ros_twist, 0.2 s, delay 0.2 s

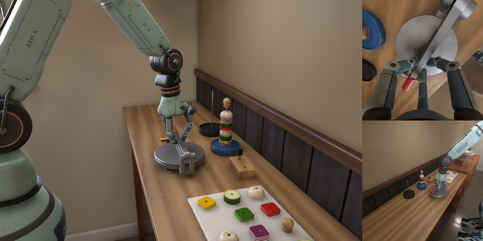R 421 118 936, 11 -1 -99, -98 15 -11, 18, tips 0 -16 147, 13 9 144, -16 10 144. Base. Camera 151 -691 1311, 31 88 -35, 94 -34 -2

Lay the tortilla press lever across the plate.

twist: {linear: {x: 0.001, y: 0.000, z: -0.013}, angular: {x: 0.00, y: 0.00, z: 0.00}}
gripper: {position: 0.003}
thumb: {thumb_x: 0.000, thumb_y: 0.000, thumb_z: 0.000}
index: {index_x: 0.000, index_y: 0.000, index_z: 0.000}
middle: {middle_x: 0.000, middle_y: 0.000, middle_z: 0.000}
cmd_vel: {linear: {x: 0.000, y: 0.000}, angular: {z: 0.00}}
